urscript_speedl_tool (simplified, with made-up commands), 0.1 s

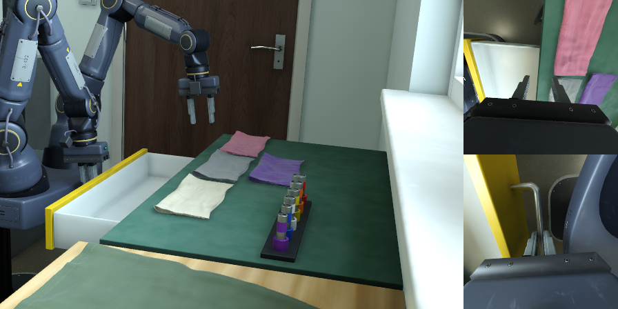R -351 507 1528, 13 99 -3, -97 13 21, 12. L -65 335 1694, 15 99 -4, 96 -15 -21, 45. Base. Camera 1206, 2 25 97, 100 -6 0

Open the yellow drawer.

right: speedl(in_tool([0.004, 0.014, -0.001, -0.02, -0.01, 0.01]), a=5)
right: rq_move(255)
left: speedl(in_tool([0.000, 0.000, 0.000, 0.00, 0.00, 0.00]), a=5)
left: rq_move(151)
set_base([0.000, 0.000, 0.00])
